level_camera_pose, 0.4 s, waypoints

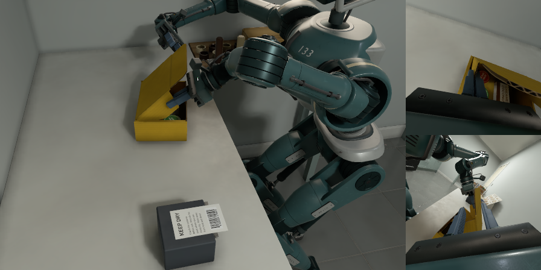R -70 523 1110, 27 -3 -96, -59 -80 -15, 36. L -73 586 879, -83 55 -7, -14 -9 99, 2. Base. Camera 718, 2 62 78, 100 -3 0
R482631527527497404441420485036 L482646470417555493486491599002 B500500500

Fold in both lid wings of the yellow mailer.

R481629525531476408429430495036 L481647470417556493486491599000
